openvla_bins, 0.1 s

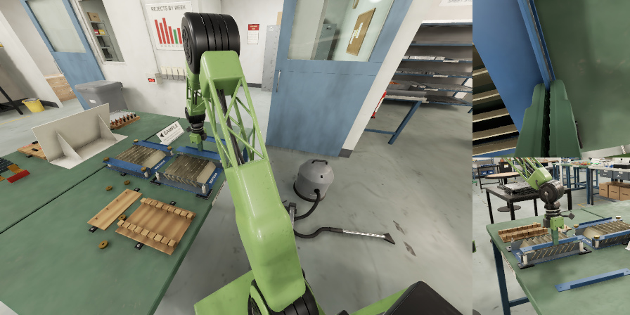R -218 -39 981, 0 80 60, 32 -57 76, 2. Base. Camera 628, 0 -80 -60

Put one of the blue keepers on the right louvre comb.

128 130 129 128 128 128 0 128 128 128
